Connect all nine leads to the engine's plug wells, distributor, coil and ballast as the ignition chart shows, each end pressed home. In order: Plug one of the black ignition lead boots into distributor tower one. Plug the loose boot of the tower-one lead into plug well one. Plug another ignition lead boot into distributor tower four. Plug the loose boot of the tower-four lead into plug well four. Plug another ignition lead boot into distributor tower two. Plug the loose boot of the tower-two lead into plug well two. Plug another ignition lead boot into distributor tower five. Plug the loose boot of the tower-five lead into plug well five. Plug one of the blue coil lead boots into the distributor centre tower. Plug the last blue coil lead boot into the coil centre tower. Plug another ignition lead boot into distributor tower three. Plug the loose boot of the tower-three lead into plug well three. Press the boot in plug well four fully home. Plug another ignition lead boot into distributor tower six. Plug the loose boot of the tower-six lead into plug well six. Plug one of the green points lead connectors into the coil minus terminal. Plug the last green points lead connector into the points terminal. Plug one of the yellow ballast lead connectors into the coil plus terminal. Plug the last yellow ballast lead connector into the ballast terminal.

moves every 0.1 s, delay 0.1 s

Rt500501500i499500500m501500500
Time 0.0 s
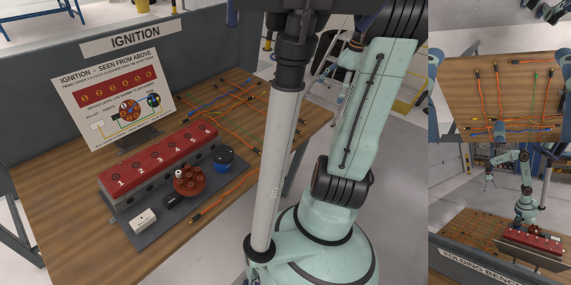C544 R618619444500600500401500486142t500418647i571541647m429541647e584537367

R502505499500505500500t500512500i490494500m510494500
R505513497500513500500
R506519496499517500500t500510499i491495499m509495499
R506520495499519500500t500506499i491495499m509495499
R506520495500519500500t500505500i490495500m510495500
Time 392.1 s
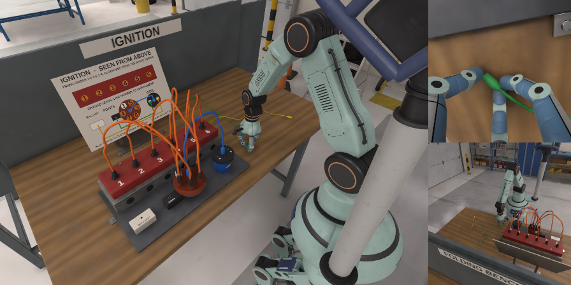C544 R540693442501599489497511599017t500468648i508504647m492505647e561558407

R500500502482500499500t500495498m503498499
R500501503481500499500t500496498
R499501503481500500500t500501500i499500500m500500499
R500501503482500500500m499501500
R500501502482500499500
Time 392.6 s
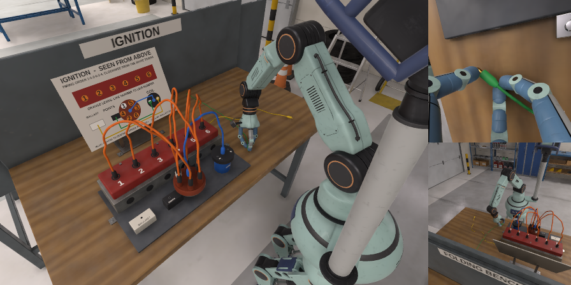C544 R540693442502590456497544590018t500463645i507504647m494503647e561569419

R500502502482500499500t500501501
R500502503482500500500t500501501
R500502502482500500500
R500502502481500499500
R500502502482500499500
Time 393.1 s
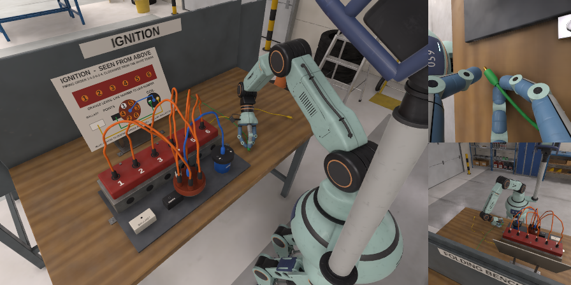C544 R540692443503570429497571570018t500466647i507504647m493504647e560586431

R500502502482500499500
R500502501485500499500
R501502500491500500500
hold
hold
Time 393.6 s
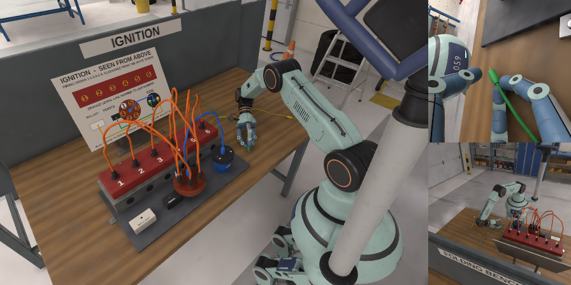C544 R540693444504547412498588547017t500466647i507504647m493504647e560605439

hold
Rt500505502
Rt500504502
Rt500504502
Rt500504502
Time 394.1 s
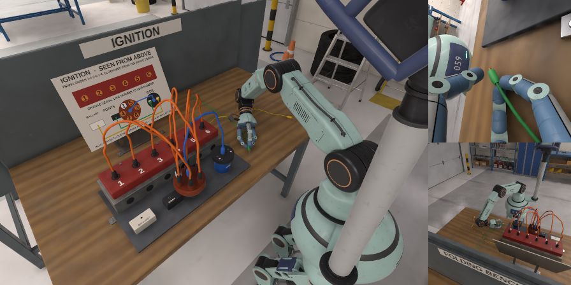C544 R540693443504547412498588547015t500469649i507504647m493504647e560604439

Rt500506501
Rt500508500
Rt500509498
Rt500510498
Rt500510498
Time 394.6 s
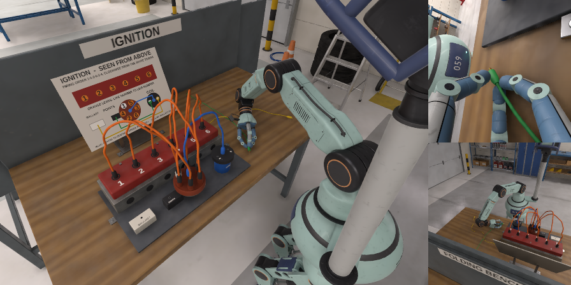C544 R540693443504547412498588547009t500479649i507504647m493504647e560604439

Rt500508498
Rt500506498
Rt500507497i499499499m501500499
Rt500508496i499498498
Rt500508496m502499498
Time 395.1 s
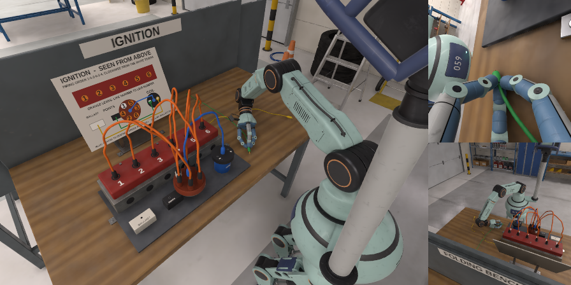C544 R540693443504547412498588547003t500489647i507505647m492505647e560604439

Ri499496498m503498498
Ri498495498m503496498
Rt500505498i497493498m503495498
R499499500
R499497500
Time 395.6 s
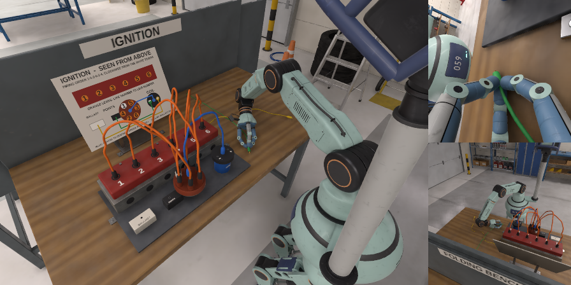C544 R540693443504547412498588547002t500491647i508505647m493505646e560604439

R500496500
R500495500
R500493500
R500490500
R500486500
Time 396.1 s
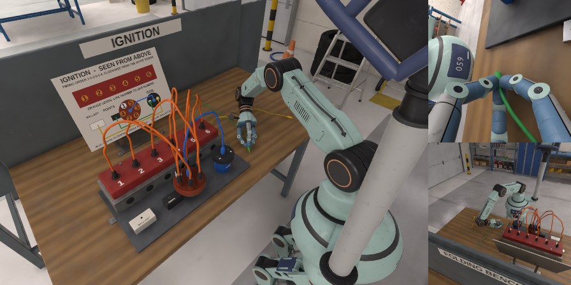C544 R540689443504547412498588547002t500490647i508504647m493504646e560602438

R500486500
R500492500
hold
hold
hold
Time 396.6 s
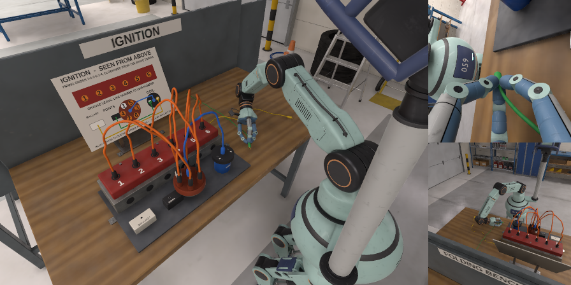C544 R540685443504547412498588547002t500490647i508504647m493504646e560599437

R500491500t500503498i495498497m504499498
R500481501t500506497i491495495m507497496
R500469504502501501500
R499460507503502502500
R499453511505503504500
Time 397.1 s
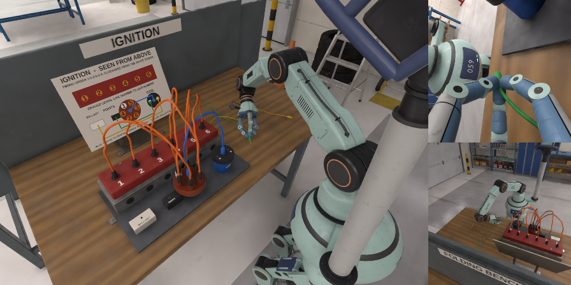C544 R540672445501550413497587550001t500490647i508504647m493504646e562590434

R499450515507504506500
R499448517509504507500
R499447518510505507500
R499448519511505508500
R499449521512506508500
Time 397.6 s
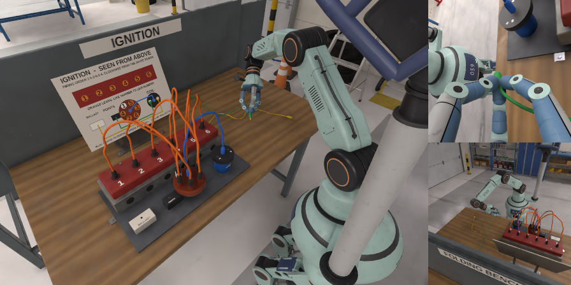C544 R539647453489562422492577563001t500490647i508505647m493504646e568574428

R497449522512507509500
R496450522512507509500
R495451523512507509500
R495452523512507509500
R495451524512507510500
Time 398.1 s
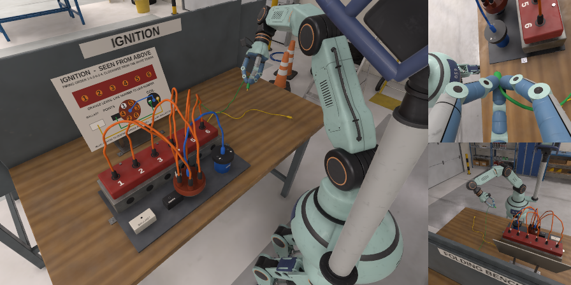C544 R536617468467576444490556582001t500490647i508505647m493504646e576561419

R495452523511507510500
R496451522511506510500
R497450521511506510500
R499450519512506510500
R501450517512506510500
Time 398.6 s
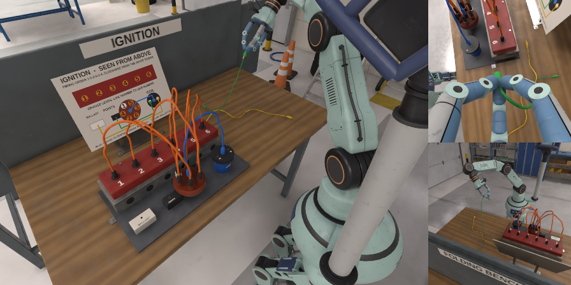C544 R534592479449578464491537592001t500490647i508505647m493504646e580559418

R505449514512505511500
R509449511513504510500
R516450508514503509500
R523452504515501508500
R534464499515500504500
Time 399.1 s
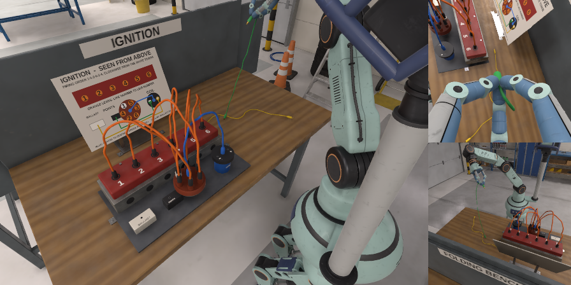C544 R540562486433573489493509599001t500490647i508505647m493504646e588555416

R541476495513499500500
R527488495508499499500
R508497499
hold
R499501501
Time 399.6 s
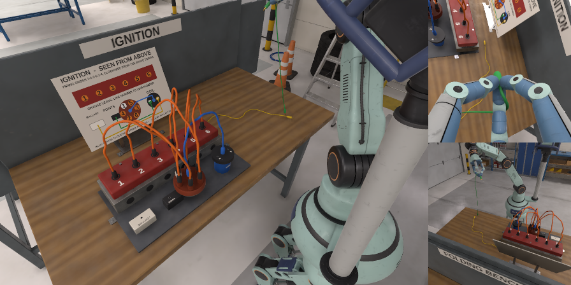C544 R551555484433574498492496600001t500490647i508505647m493504646e593550409

hold
hold
hold
hold
hold
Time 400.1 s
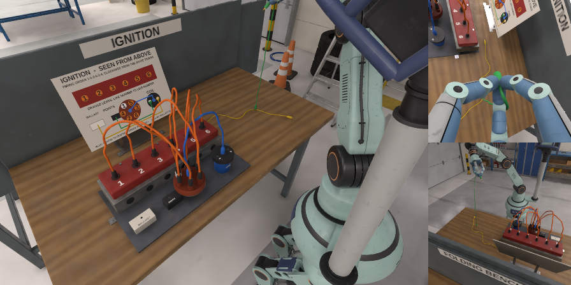C544 R551556485433574498492496600001t500490647i508505647m493504646e593551410

hold
hold
hold
hold
hold
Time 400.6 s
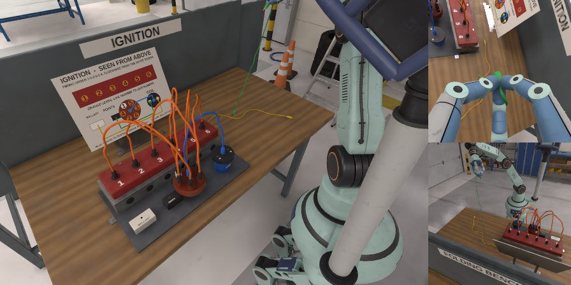C544 R551556485433574498492496600001t500491647i508505647m493504646e593551410

hold
R504501498
R521506491503498497500
R538513483505496493500
R541520475503494492500
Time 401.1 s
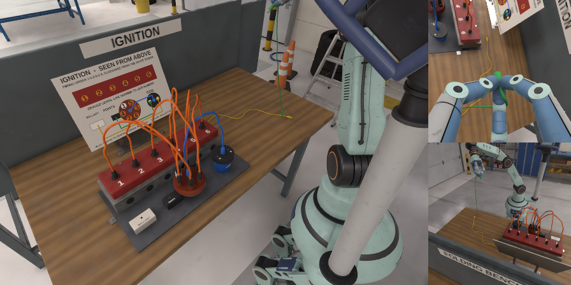C544 R560559481436577499489492599001t500491647i508505647m493504646e594546403

R535526471501492492500
R528531467499491491500
R522533464497491492500
R517534461496490493500
R511533460495489493500
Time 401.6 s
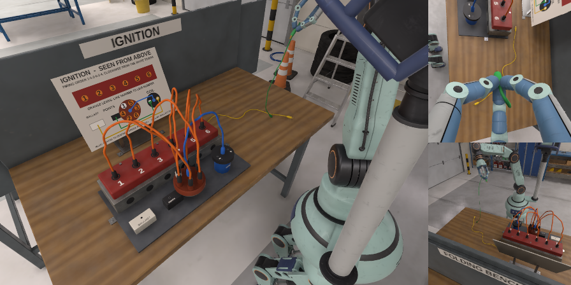C544 R574574464446584490475495597001t500491647i508505647m493504646e593540389

R505534458495488494500
R500533458494487494500
R495533457494487495500
R491532458494487496500
R487531459494487496500
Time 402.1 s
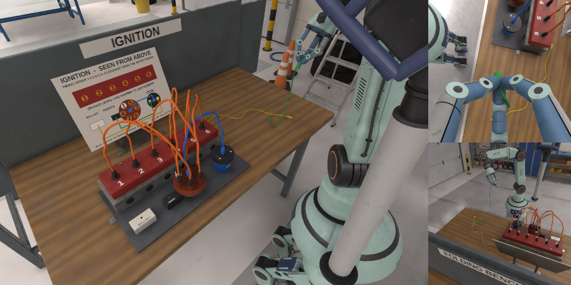C544 R574594438459586469452508587001t500491647i508505647m493504646e589535372

R483530459494486495500
R480530460494486495500
R478530460495486495500
R476529461496485495500
R475528462497485495500
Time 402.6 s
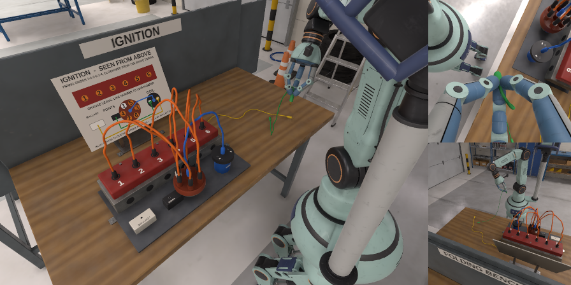C544 R564611416478585452432522570001t500491647i508505647m493504646e588534363

R474528462498486495500
R473528462500486495500
R472528463503486495500
R470530464505486496500
R468531469508486497500
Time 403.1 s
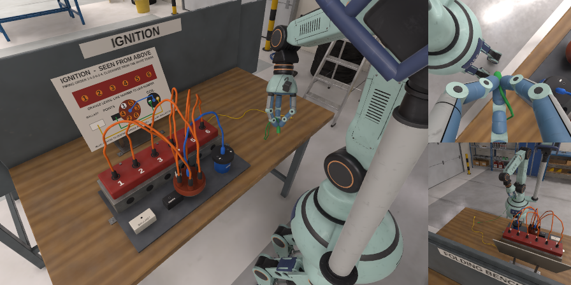C544 R551625397499587451419528551001t500491647i508505647m493504646e590534360

R465532474511487498500
R462531482513489502500
R460530490515491505500
R456527498516493508500
R452524504515494510500
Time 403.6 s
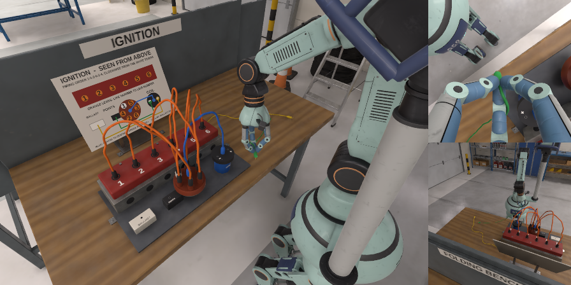C544 R529645387507597476408516536001t500491647i508505647m492504646e586535365

R451520510513495511500
R452518517512496512500
R461518527509498510500
R470516535505499507500
R481513536503499504500
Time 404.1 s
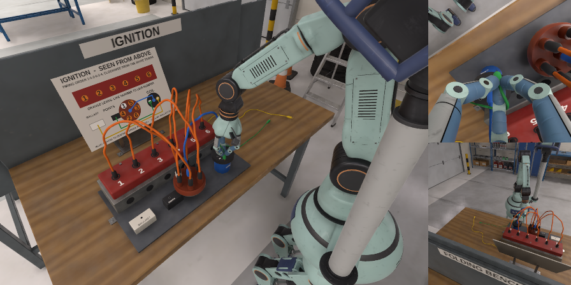C544 R508654396494600494405496531001t500491647i508505647m492504646e575537370

R491510531
R497506518
R499502506
hold
hold
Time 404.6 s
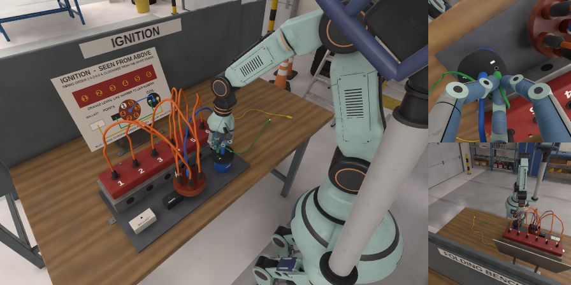C544 R504658407491600495405493530001t500491647i508505647m492504646e568541375

hold
hold
hold
hold
hold
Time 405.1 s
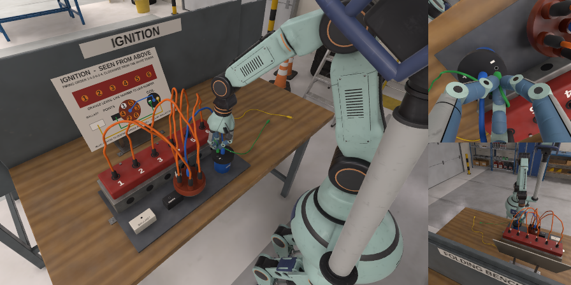C544 R504658407491600496405493530001t500491647i508505647m492503646e568541375

hold
R500505500500500503500
R501509500501500505500
R502508500
R501505500500500501500
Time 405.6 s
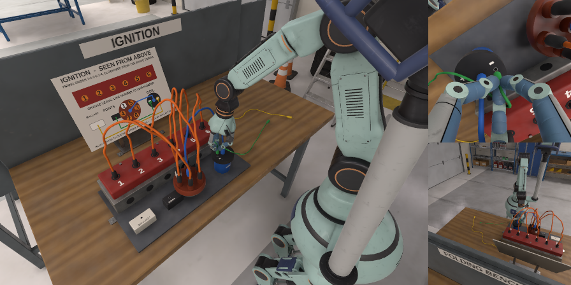C544 R505660407487599496405489530001t500491647i508505647m492503646e568540375

R500505500
R500505500
R500504500
R500503500
R500502500
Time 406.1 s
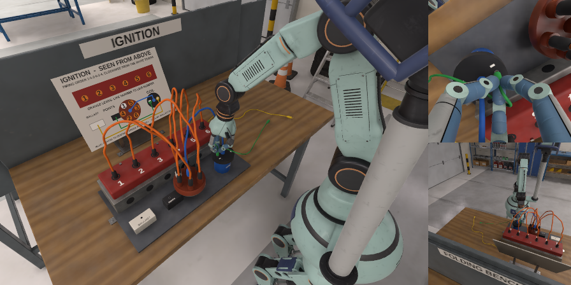C544 R505662407486599496405488530001t500491647i508505647m492503646e567541376

hold
hold
R500504500
R500506500
R500507500
R500508500
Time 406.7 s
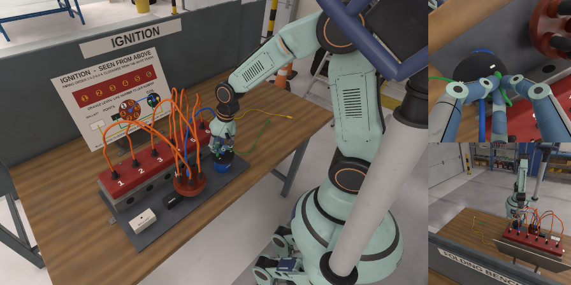C544 R505663407486599497405488530001t500491646i508505647m492504646e567541376

R500509500
R500509499
R500509499
R500506500
Rt500506497m508496496
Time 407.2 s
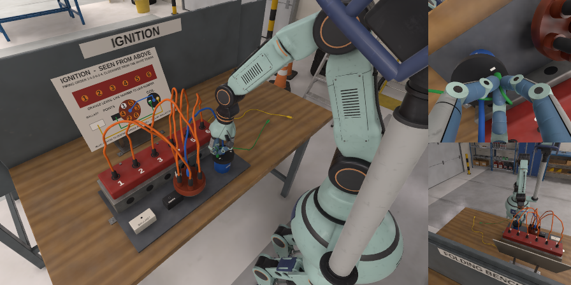C544 R505665407486599497405488530001t500491646i508505647m492504646e565542377

Rt500507497i490493494m509495495
Rt500508496i489493493m510495494
Rt500509496i488492493m511494494
Rt500509495i487492492m512493493
R500503500t500510495i486491491m513493492
R500501500t500511494i485490490m514492491
R500499500t500508496i489493493m510494494
R500498500t500505498i492495496m507496497
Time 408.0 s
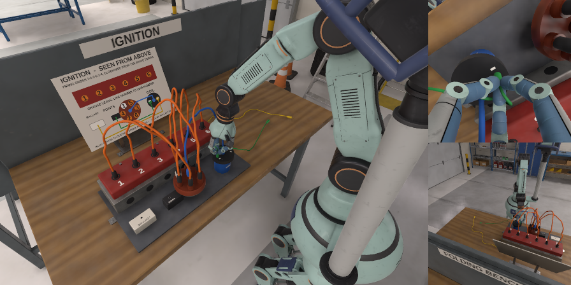C544 R505665407486599496405488530001t500491646i507505647m493504646e566542377

R500498500
hold
hold
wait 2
Rt500502498i496497496m503499497
Rt500494499i504502498m496503499
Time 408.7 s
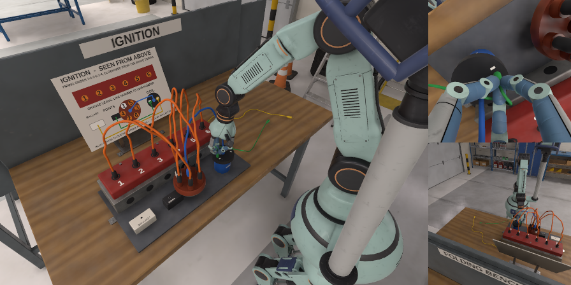C544 R505665407486599496405488530001t500491647i508505647m492504646e566542377

Rt500490500i509505499m491506500
Rt500490501i510505501m490506501
Rm490506502
R500500500i503501500m492504501
Rm494503501
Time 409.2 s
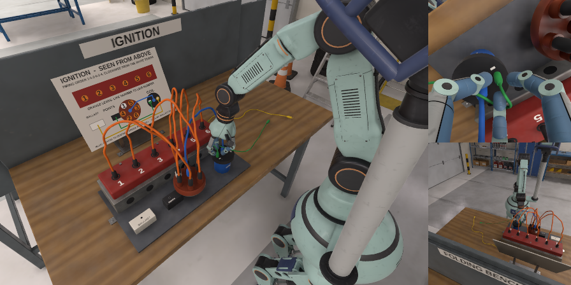C544 R505664407486599496405488530023t500480647i517510647m483510646e566542377

R500499500
R502495500
R504491500m498501501
R506488497
R507487493m500500501
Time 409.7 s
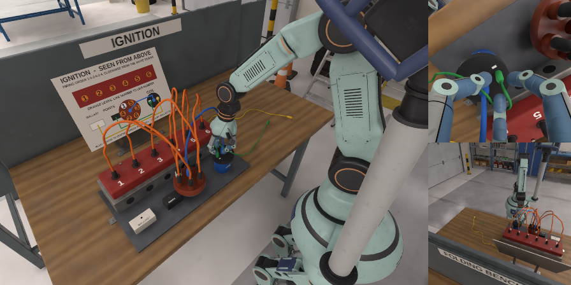C544 R506662406486599496405488530026t500480647i517510646m480512647e568541376

R508490484
R508493475m501499500
R508494470m502498500
R508495471m502498500
R505497482m502499499
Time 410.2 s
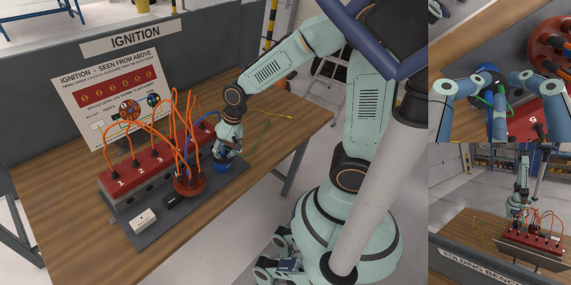C544 R511657393486599497405488530025t500480647i517510646m481511648e577537368

hold
hold
hold
hold
hold
R511495491500499500500t500495500i504503501m496502500
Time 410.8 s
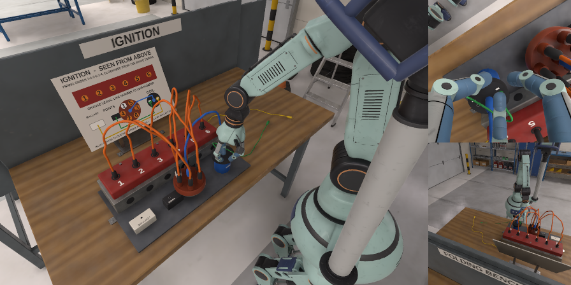C544 R511657392486599496405488530024t500480647i517510646m483510646e578536368

R523491484500496500500
R530489487500490500500
R533491497499484500500i502501500m498501500
R530495511500482499500
R525499524501482498500
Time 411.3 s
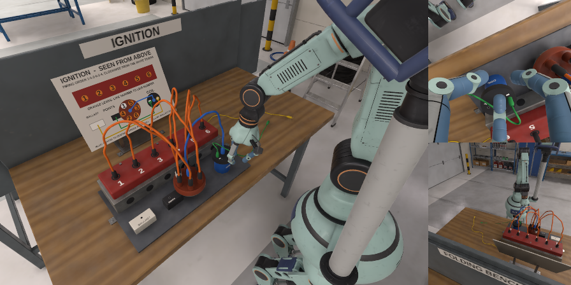C544 R525652388487599494402487513033t500475647i521512647m479512646e592534361

R523502535502482497500
R523504543503482496500
R523505547503484496500
R523505549503485496500
R523506550503485497500
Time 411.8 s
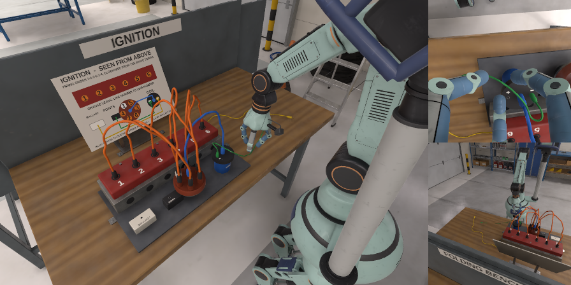C544 R536653406492599493402491483034t500475647i522513647m478512647e587534364

R522506549503485497500
R521505549503485498500
R521505550503485499500
R521506551503485499500
R519508551503484499500
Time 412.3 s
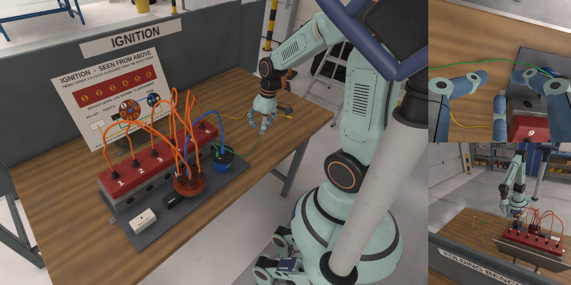C544 R548656432497600495411495455034t500475647i522513647m478512647e580537376

R518510550503483499500
R518512550502482499500
R518516549501482500500
R518519548501482500500
R518524545501482500500
